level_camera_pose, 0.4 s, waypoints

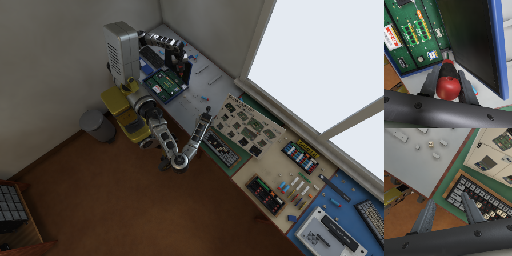R 56 1095 511, 1 97 26, 100 0 -5, 48. L -109 1056 965, 0 100 3, 99 0 17, 32. Base. Camera 1268, -2 91 41, 100 2 0
R514774378501597526600500495048 L473764491500600503599500517032 B500500500

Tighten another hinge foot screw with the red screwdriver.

L477765487499600502582500557029
